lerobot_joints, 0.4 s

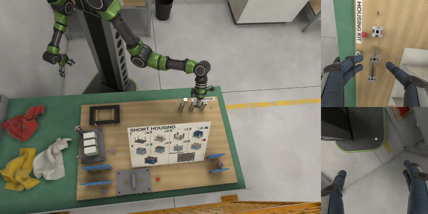R joints 1 -28 84 0 -96 -1, 128 -221 677, 0 0 -100, 100 0 0, 126, tips 0 -75 146, 12 74 147, -12 74 147. L joints 93 23 86 35 -88 123, 114 778 995, 0 0 -100, 86 52 0, 51, tips 0 35 146, 12 -34 147, -12 -34 147. Torso joints 731. Base. Camera 717 747 2075, -40 -12 -91, -41 91 7
{"right_j1.pos": 0.7, "right_j2.pos": -28.1, "right_j3.pos": 83.7, "right_j4.pos": -0.4, "right_j5.pos": -95.5, "right_j6.pos": -0.6, "right_grip.pos": 100, "right_thumb_x.pos": 0.0, "right_thumb_y.pos": -74.9, "right_thumb_z.pos": 145.6, "right_index_x.pos": 11.5, "right_index_y.pos": 73.7, "right_index_z.pos": 146.7, "right_middle_x.pos": -11.5, "right_middle_y.pos": 73.7, "right_middle_z.pos": 146.7, "left_j1.pos": 93.0, "left_j2.pos": 23.3, "left_j3.pos": 85.7, "left_j4.pos": 34.7, "left_j5.pos": -87.6, "left_j6.pos": 123.4, "left_grip.pos": 41, "left_thumb_x.pos": 0.0, "left_thumb_y.pos": 34.7, "left_thumb_z.pos": 145.9, "left_index_x.pos": 11.5, "left_index_y.pos": -33.7, "left_index_z.pos": 146.6, "left_middle_x.pos": -11.5, "left_middle_y.pos": -33.7, "left_middle_z.pos": 146.6, "t1.pos": 730.9, "forward.pos": 0.0, "left.pos": 0.0, "turn_left.pos": 0.0}

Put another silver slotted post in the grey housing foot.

{"right_j1.pos": 0.6, "right_j2.pos": -28.1, "right_j3.pos": 83.7, "right_j4.pos": -0.4, "right_j5.pos": -95.5, "right_j6.pos": -0.6, "right_grip.pos": 100, "right_thumb_x.pos": 0.0, "right_thumb_y.pos": -74.8, "right_thumb_z.pos": 145.6, "right_index_x.pos": 11.5, "right_index_y.pos": 73.6, "right_index_z.pos": 146.8, "right_middle_x.pos": -11.5, "right_middle_y.pos": 73.6, "right_middle_z.pos": 146.8, "left_j1.pos": 92.9, "left_j2.pos": 22.4, "left_j3.pos": 81.8, "left_j4.pos": 34.9, "left_j5.pos": -83.7, "left_j6.pos": 120.7, "left_grip.pos": 29, "left_thumb_x.pos": 0.0, "left_thumb_y.pos": 25.5, "left_thumb_z.pos": 145.9, "left_index_x.pos": 11.5, "left_index_y.pos": -26.2, "left_index_z.pos": 146.7, "left_middle_x.pos": -11.5, "left_middle_y.pos": -26.2, "left_middle_z.pos": 146.7, "t1.pos": 730.9, "forward.pos": -0.1, "left.pos": 0.1, "turn_left.pos": 0.0}
